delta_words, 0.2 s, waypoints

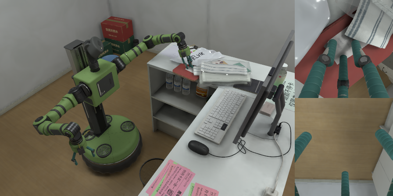R -435 1077 757, 1 100 0, 100 -1 -1, 102. L 247 977 1447, 32 90 -28, 67 -43 -61, 28. Camera 1858, -5 66 75, 100 7 0

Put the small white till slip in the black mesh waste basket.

R right 1 tipaway 0 open 1 L left 1 down 5 away 1 tipleft 1 close 3
